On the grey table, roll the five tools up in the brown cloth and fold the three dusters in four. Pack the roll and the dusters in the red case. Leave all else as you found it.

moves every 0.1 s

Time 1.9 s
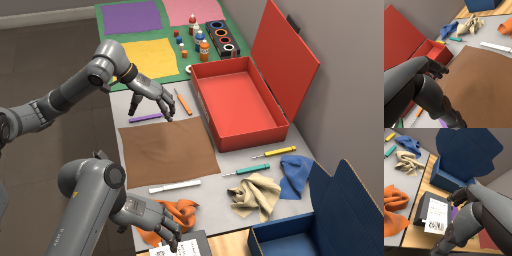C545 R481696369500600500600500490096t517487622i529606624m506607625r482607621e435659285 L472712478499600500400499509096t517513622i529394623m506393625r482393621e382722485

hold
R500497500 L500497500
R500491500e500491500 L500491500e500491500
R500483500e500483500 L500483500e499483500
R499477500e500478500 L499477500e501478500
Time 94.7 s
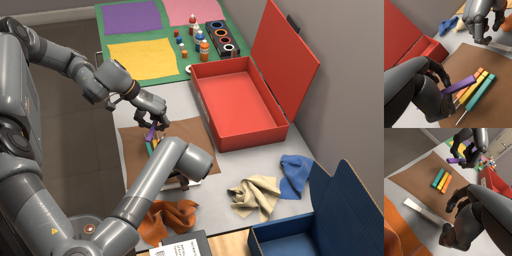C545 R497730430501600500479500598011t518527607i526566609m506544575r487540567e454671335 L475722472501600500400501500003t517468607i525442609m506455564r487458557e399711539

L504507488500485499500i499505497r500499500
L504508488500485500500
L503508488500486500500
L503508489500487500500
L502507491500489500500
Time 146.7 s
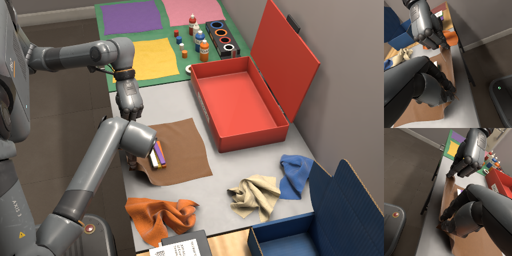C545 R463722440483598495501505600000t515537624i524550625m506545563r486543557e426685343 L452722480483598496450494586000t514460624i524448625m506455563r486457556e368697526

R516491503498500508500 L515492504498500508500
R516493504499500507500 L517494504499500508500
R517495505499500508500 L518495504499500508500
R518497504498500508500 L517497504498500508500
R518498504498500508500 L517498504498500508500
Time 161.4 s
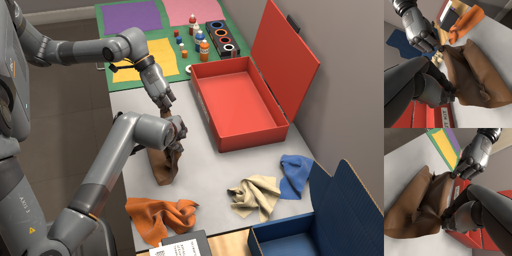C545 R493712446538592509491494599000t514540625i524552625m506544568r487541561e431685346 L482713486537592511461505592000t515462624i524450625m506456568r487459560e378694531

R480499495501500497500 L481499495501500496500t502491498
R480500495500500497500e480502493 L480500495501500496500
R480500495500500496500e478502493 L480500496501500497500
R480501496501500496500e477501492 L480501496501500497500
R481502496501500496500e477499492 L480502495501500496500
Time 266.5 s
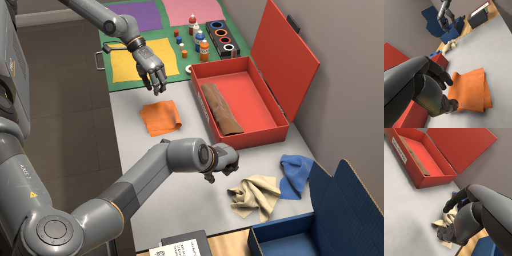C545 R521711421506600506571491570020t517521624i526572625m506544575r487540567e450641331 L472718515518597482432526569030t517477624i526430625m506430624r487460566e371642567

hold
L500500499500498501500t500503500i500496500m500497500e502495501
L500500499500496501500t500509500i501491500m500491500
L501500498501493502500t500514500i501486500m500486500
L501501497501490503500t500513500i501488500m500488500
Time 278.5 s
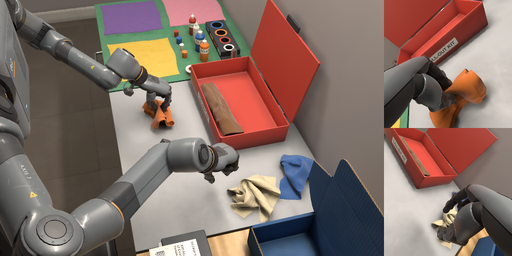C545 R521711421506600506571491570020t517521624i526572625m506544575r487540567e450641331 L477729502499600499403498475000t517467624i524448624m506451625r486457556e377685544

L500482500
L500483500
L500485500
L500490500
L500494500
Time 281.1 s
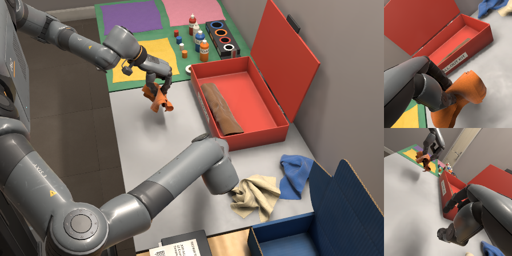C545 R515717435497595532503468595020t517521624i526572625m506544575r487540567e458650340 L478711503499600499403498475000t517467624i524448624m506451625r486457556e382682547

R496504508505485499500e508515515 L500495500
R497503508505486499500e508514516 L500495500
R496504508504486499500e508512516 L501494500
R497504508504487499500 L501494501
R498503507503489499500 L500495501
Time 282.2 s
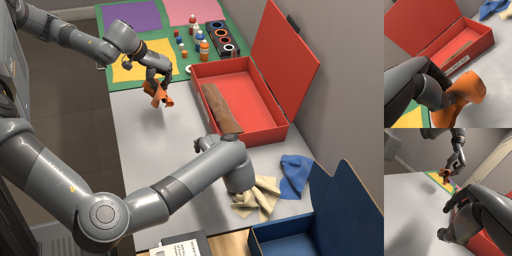C545 R512719441486591540470458586020t517521624i526572625m506544575r487540567e463659352 L478707503498600499403498475000t517467624i524448624m506451625r486457556e383681548

R500499500500502500500 L500500498
R500498499499504500500 L501500495
R500497496498507500500 L501501492
R499496494497510500500 L502502489
R499496494495512500500 L503503486
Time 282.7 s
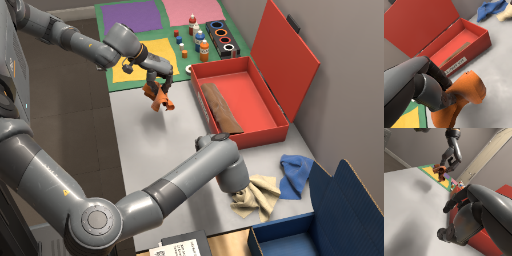C545 R512718440491592537481462590020t517521624i526572625m506544575r487540567e461657348 L479708499498600499403498475000t517467624i524448624m506451625r486457556e385682546

R498495494495514501500 L503503485
R497495494495515501500 L503504485
R496496494495515500500e493477483 L502505486
R496496494495515500500 L502506487
R495496494495515501500 L502507488
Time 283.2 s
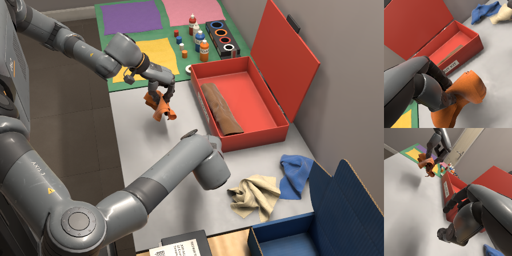C545 R511716436499596529509471595020t517521624i526572625m506544575r487540567e457646338 L481711491498600500403498475000t517467624i524448624m506451625r486457556e390685542

R495497495495515501500 L502507488
R495498495494515500500 L502507489
R494497496495514500500 L502507490
R493497497496514501500 L501508491
R493498497495514501500e488510492 L501509492
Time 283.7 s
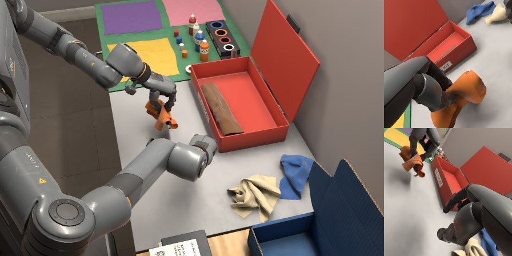C545 R508715433504598519534481592020t517521624i526572625m506544575r487540567e454636334 L482715486498600500403498475000t517467624i524448624m506451625r486457556e392687538

R492499498495515500500e485519491 L501510492
R493500498495516500500e487518493 L501511492
R493499499496515501500e490519497 L501513493
R493499498497515502500e490517497 L501514494
R491500498497516502500e492514498 L500515495
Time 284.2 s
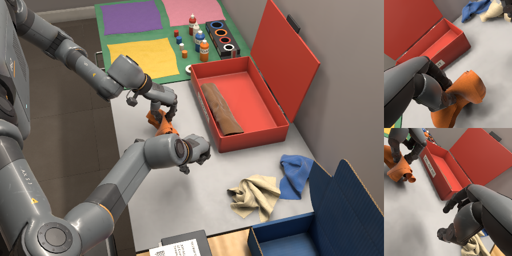C545 R503714432506599509560489579020t517521624i526572625m506544575r487540567e448645330 L483722482498600500403498475000t517467624i524448624m506451625r486457556e393689536

R490501498497516502500 L500514495
R489501497497515503500 L501514497
R487501498497515503500 L501514497
R487501498497515503500 L500514498
R488502497498514503500 L500512498
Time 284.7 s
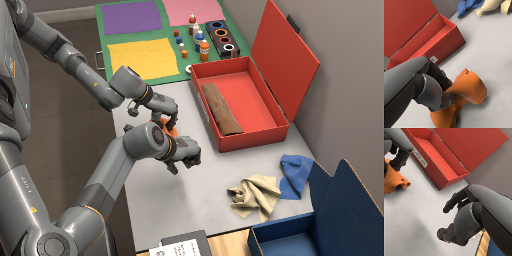C545 R497715430502600503581497559020t517521624i526572625m506544575r487540567e445652330 L483730480498600500403498475000t517467624i524448624m506451625r486457556e392691534

R489502497498512502500 L500511499
R492501498498508501500 L500508499e500499502
R495501499499505501500 L500505500
R498501500499502501500
hold
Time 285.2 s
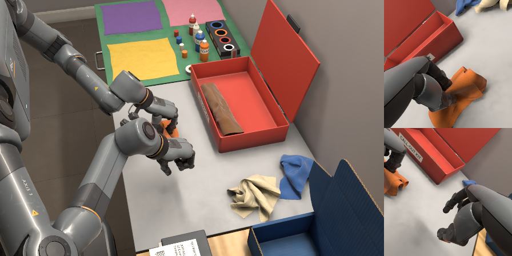C545 R494716429500600500587500549020t517521624i526572625m506544575r487540567e444655331 L483733480498600499403498475000t517467624i524448624m506451625r486457556e392691534

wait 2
L500500500
Lt501489497i500505499m500505497r500500501
L500501500t500500499i501492501m500492500r500501503
L500502500t500518501i502478502m500475502r500501505
L500503499t500528500i503469500m500464500r500503507
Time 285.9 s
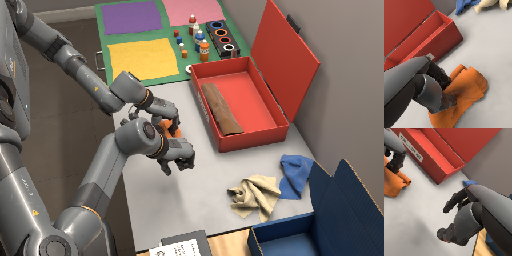C545 R494716429500600500587500549020t517521624i526572625m506544575r487540567e444655331 L483734480498600500403498475025t517475625i525434626m506435627r487459560e391691534

L500503499i502477499m500474499r500502507
Li502484498m500484498r500501505
hold
hold
Lt500501500
hold
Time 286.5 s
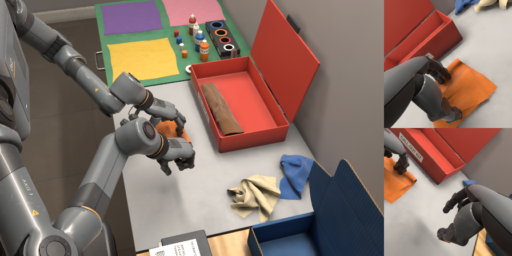C545 R494716429500600500587500549020t517521624i526572625m506544575r487540567e444655331 L483734480498600499403498475066t517495624i527412624m506412625r487460566e391691533

hold
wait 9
L500495501
L500489501
L499481502500501500500
L499475503500503500500
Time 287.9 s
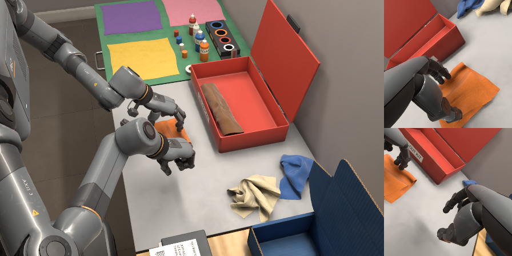C545 R494716429500600500587500549020t517521624i526572625m506544575r487540567e444655331 L483728480499600499403499476066t517495624i527412624m506412625r487460566e392690534

L498477506500508500500
L496483511500513500500
L495487516500515500500
L493489519500516500500
L492490522500516500500
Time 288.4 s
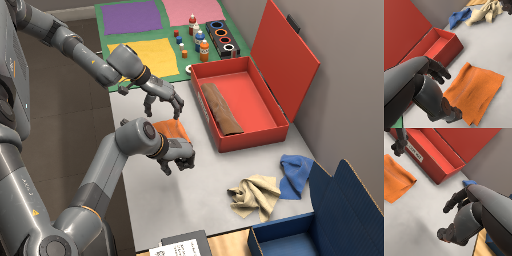C545 R494716429500600500587500549020t517521624i526572625m506544575r487540567e444655331 L480720488499600500400499502066t517495624i527412624m506412625r487460566e388683545

L491491524500516499500e483473528
L491492524500516499500
L491494524500516500500
L491496523499516500500
L491497521499516500500
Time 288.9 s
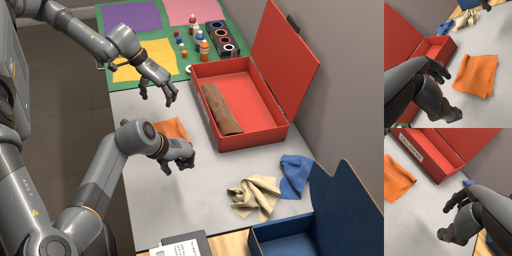C545 R494716429500600500587500549020t517521624i526572625m506544575r487540567e444655331 L475716501500600500406500533066t517495624i527412624m506412625r487460566e378667558

L492497520500516500500
L492497519500516500500
L491498518500516500500
L491498517500516500500
L490499517500516501500
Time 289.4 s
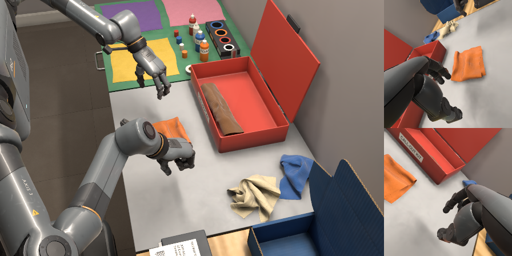C545 R494716429500600500587500549020t517521624i526572625m506544575r487540567e444655331 L470715511500600500420500560066t517495624i527412624m506412625r487460566e373651565

L490499517500516501500
L491499515500514500500
L492499512500512500500
L494500508500509500500
L497500504500505500500
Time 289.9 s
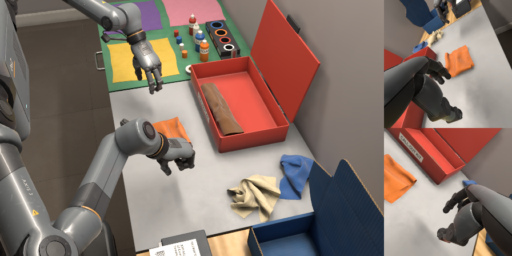C545 R494716429500600500587500549020t517521624i526572625m506544575r487540567e444655331 L466715518500600500436500577066t517495624i527412624m506412625r487460566e372642567

L498500502
hold
hold
hold
R498500504500501500500
R496501509500502500500
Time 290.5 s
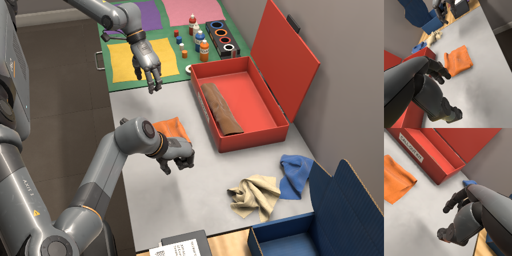C545 R493716430500600500587500549020t517521624i526572625m506544575r487540567e444656332 L466715518500600500436500577066t517495624i527412624m506412625r487460566e372642567

R493503518500503500500
R491505526500504500500
R491508532500506500500
R490511536500507500500
R491514537500508500500e511530538
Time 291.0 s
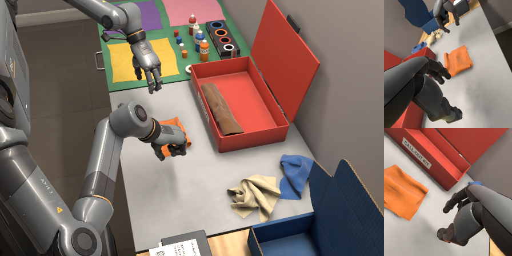C545 R488720447500600500592500539020t517521624i526572625m506544575r487540567e449671345 L466715518500600500436500577066t517495624i527412624m506412625r487460566e372642567

R492516535500509500500e509526539
R496517531500509500500
R499517526500508501500
R501513517500506501500
R501508509500504500500
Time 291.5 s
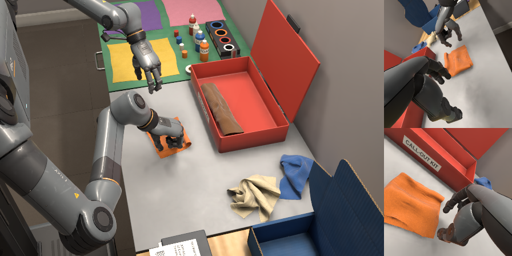C545 R487728461499600499597501525020t517521624i526572625m506544575r487540567e452682363 L466715518500600500436500577066t517495624i527412624m506412625r487460566e372642567

R500504504
R500501501
hold
hold
R500502500
R500506500
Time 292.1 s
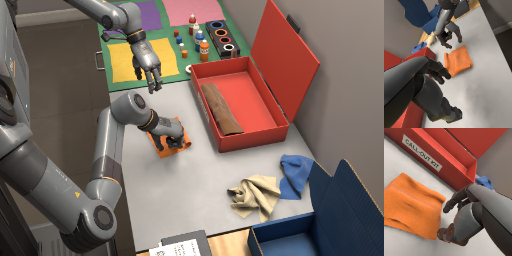C545 R487730461499600499597501524020t517521624i526572625m506544575r487540567e451683365 L466715518500600500436500577066t517495624i527412624m506412625r487460566e372642567

R500510499 L500500500
R500513499
R500511500
R500507500
R500504500
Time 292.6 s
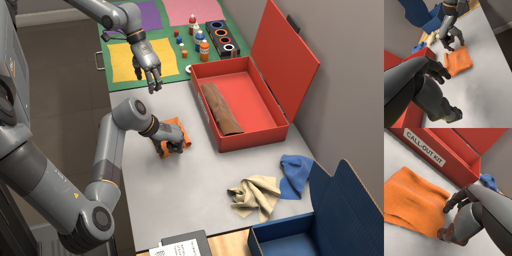C545 R487735461499600499597501525020t517521624i526572625m506544575r487540567e450684365 L466715518500600500436500577066t517495624i527412624m506412625r487460566e372642567

hold
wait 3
R500501500
R500503500
R500503500
R500503500
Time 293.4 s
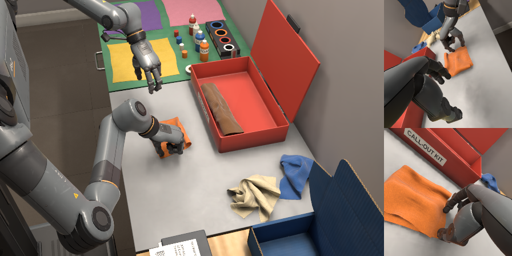C545 R487736461499600500597501525020t517521624i526571625m506544575r487540567e450685365 L466715518500600500436500577066t517495624i527412624m506412625r487460566e372642567

R500503499
R499503499
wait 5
R500504499
Ri500499500
hold
hold
R500503500t500505500i500495500
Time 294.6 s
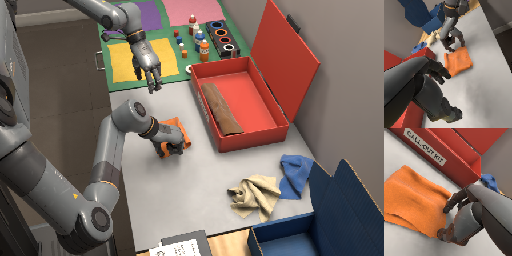C545 R487736461500600500597500524020t517521624i526571625m506544575r487540567e449685365 L465715518500600500436500577066t517495624i527412624m506412625r487460566e372642567

R501503500
R501503500t500505500i500495500
R501503500t500504500i500495500
R502503500t500504500i500495500
R502504500t500504500i500495500
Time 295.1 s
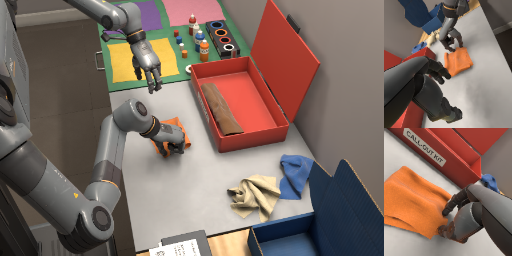C545 R488736462500600500597500524010t517528624i525564625m506544575r487540567e450685365 L465715518500600500436500577066t517495624i527412624m506412625r487460566e372642567

R501503501t500504500i500495500
R501503500t500504500i500495500
R501503500t500504500i500495500
Rt500504500i500495500
Rt500505500i500495500
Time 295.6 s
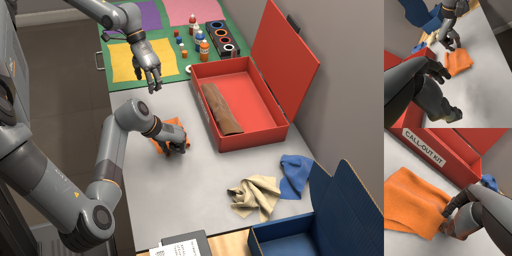C545 R489736462499600500597501524000t517534624i524556625m506544575r487540567e450685366 L465715518500600500436500577066t517495624i527412624m506412625r487460566e372642567

Rt500505500i500494500
R499504500t500505500i500494500
Rt500505500i500494499
R499503500t500506500i500498500
Rt500504499i500498499
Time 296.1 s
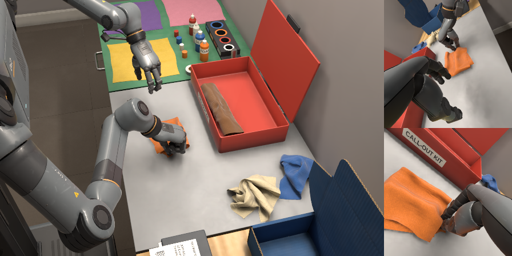C545 R488736462499600500597501524000t517538625i524553626m506544575r487540567e450685366 L465715518500600500436500577066t517495624i527412624m506412625r487460566e372642567

Rt501508497i500492497r500500499
R500503499t501511496i499487495m500500497r500500497
Rt502513496i499486495
Rm500500497r500500497
Rm500500497r500500497
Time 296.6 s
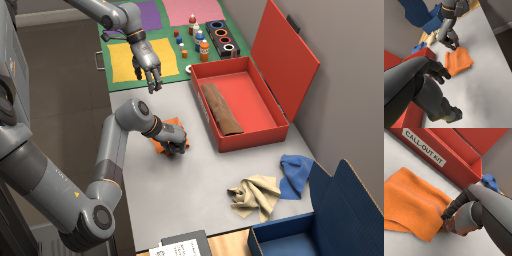C545 R489736462499600500597501524000t515539624i524551625m506544572r487540564e450685366 L466715518500600500436500577066t517495624i527412624m506412625r487460566e372642567

Rm500500497r500500497
Ri499488495m500500497r500500497
Rm500500497r500500497e507494499
R499502500m500500497e521481498
Rm500500497r500501498e529471499
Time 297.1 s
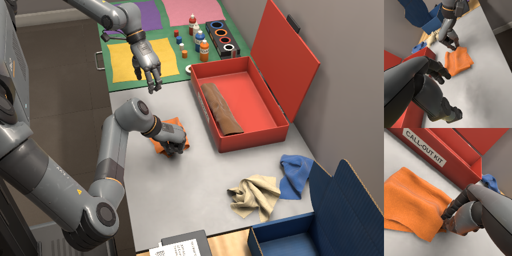C545 R488736462499600500597501524000t515540624i524551625m506544567r487541559e454681366 L465715518500600500436500577066t517495624i527412624m506412625r487460566e372642567

R500502500m500500497r500501498e530467501
Re529466504
Rm500501498r500501499e527466506
R500502500e525466509
Rr500501499e522466512
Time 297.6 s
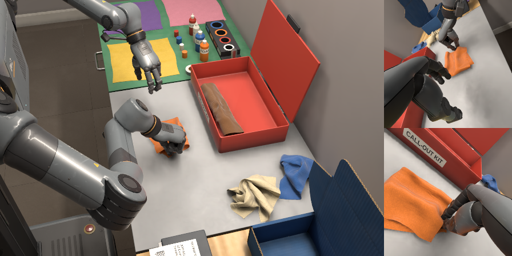C545 R488736462499600500597501524000t515540624i524551625m506545563r487542557e470663368 L465715518500600500436500577066t517495624i527412624m506412625r487460566e372642567

R499502500t503512496e520465514
Re519463517
Re516465518
R499502501e514465521
R499502501500499501500e512464525
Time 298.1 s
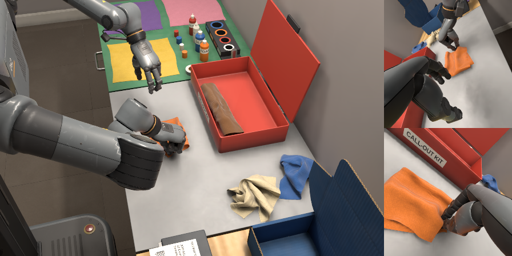C545 R488736462499600500597501524000t515540624i524551625m506545563r486543556e479644378 L466715518500600500436500577066t517495624i527412624m506412625r487460566e372642567

Re509465526
Re506466527
R499500500e504472524
R499495499500499500500e502483510
R499485499500497500500e500484497
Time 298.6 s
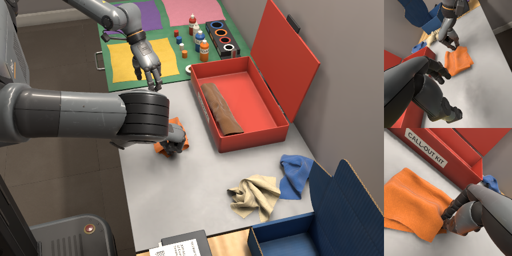C545 R488735462499600500597501526000t515540624i524551625m506545563r486543556e482628389 L466715518500600500436500577066t517495624i527412624m506412625r487460566e372642567

R500474498500494500500e499477490 L500499499500501500500
R498467497500491500500e497472485
R498461498501489499500e495469479 L500500500
R498462498503487499500e492471476
R498466497504486499500e491476471
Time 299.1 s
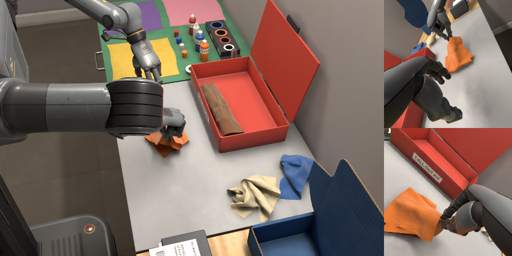C545 R488717461500600502591499542000t514540624i524551625m506545563r486543556e480613379 L466715518500600500437500577066t517495624i527412624m506412625r487460566e372642567

R498471496505485499500e489482470
R498473497506484500500e487485469
R498474497506484500500e486487469
R498474497506484499500e485488471
R497475497506485499500
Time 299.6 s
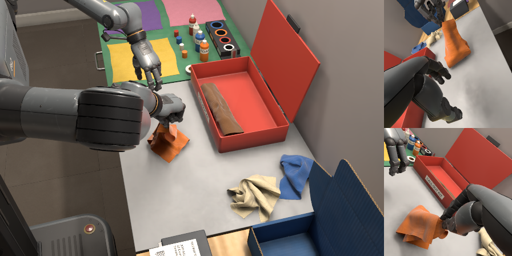C545 R486702460500599513574492567000t514540624i524550625m506545563r486543556e472605363 L466715518500600500437500577066t517495624i527412624m506412625r487460566e372642567

R497476497506485500500
R497476496506484500500
R497477496506484499500
R496478496506484499500
R496478496506485500500
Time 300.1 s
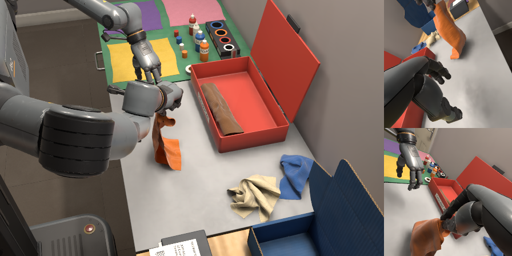C545 R484689458496597523550482585000t514540624i524550625m506545563r486543556e464602349 L466715518500600500437500577066t517495624i527412624m506412625r487460566e372642567

R495477496506485501500
R493476496505484502500
R491475494505484503500
R488474493506485503500e487498488
R485475492506485503500e488505486
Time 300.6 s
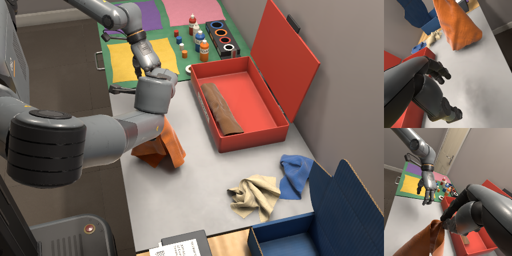C545 R479675456485594531525473593000t513540623i524549624m506545563r486543556e456599343 L466715518500600500437500577066t517495624i527412624m506412625r487460566e372642567

R483477491506484504500e490508487
R482480492506484504500e493509490
R481485493506485504500
R476491493505486504500
R469496492504487504500
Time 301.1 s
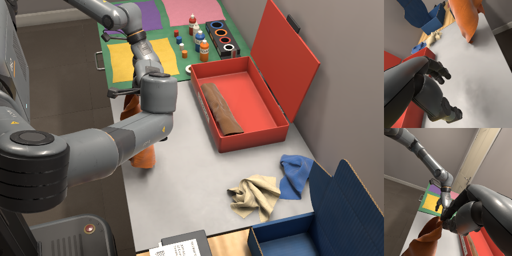C545 R468665451469589534499464593000t513540623i524549624m506545563r486543556e452603337 L466715518500600500437500577066t517495624i527412624m506412625r487460566e372642567

R463501491503489504500
R460504490503491504500
R461506490502493503500
R465507491502494503500
R473507493501496502500
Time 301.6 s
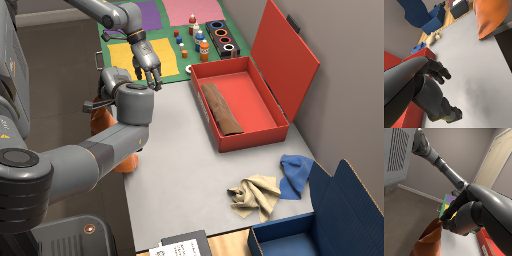C545 R447667446459585533487458590000t513540623i524548624m506545563r486543556e446606332 L466715518500600500437500577066t517495624i527412624m506412625r487460566e372642567

R483505496500497501500
R491503498
hold
R499500500500500501500
hold
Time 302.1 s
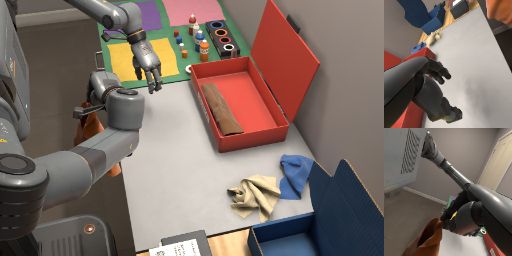C545 R442668444457584532485458590000t513540623i524548624m506545563r486543556e445607331 L466715518500600500437500577066t517495624i527412624m506412625r487460566e372642567

hold
hold
hold
hold
hold
